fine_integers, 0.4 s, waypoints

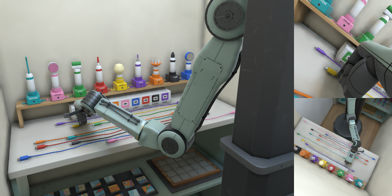R 650 326 21, 37 1 -93, 93 3 37, 0, tips 28 53 97, 23 57 149, 8 52 90, -14 48 80. Base. Camera -456 454 533, 87 -36 -35, -38 -92 -2
64989,32609,2129,19824,20418,3930,0,2759,5260,9664,2340,5700,14880,786,5243,8954,-1383,4845,7952,0,0,0

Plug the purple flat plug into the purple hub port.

64713,34025,2129,19852,20552,3866,0,2755,5294,9663,2330,5788,14899,788,5224,8966,-1384,4846,7944,-1,0,0
